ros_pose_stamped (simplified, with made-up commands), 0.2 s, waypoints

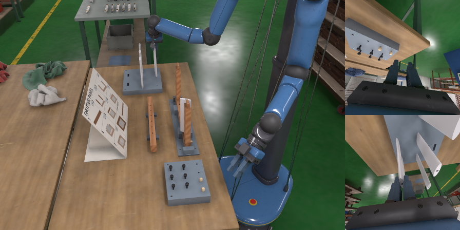R 360 -612 236, -16 -47 -87, 94 -33 0, 11. L 453 374 141, 66 7 -75, -10 99 0, 24. Base. Camera 986 1000 982, -34 -74 -59, -90 43 -2
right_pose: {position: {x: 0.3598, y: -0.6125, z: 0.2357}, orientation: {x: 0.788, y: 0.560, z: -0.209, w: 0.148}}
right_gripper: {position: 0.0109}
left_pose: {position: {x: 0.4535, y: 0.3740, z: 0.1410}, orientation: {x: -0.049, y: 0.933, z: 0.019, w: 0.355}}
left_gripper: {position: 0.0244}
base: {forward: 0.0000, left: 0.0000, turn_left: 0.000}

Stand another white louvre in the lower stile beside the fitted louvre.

right_pose: {position: {x: 0.3783, y: -0.5079, z: 0.2540}, orientation: {x: 0.721, y: 0.645, z: -0.190, w: 0.168}}
right_gripper: {position: 0.0000}
left_pose: {position: {x: 0.4535, y: 0.3738, z: 0.1407}, orientation: {x: -0.049, y: 0.933, z: 0.019, w: 0.355}}
base: {forward: 0.0004, left: 0.0004, turn_left: 0.001}
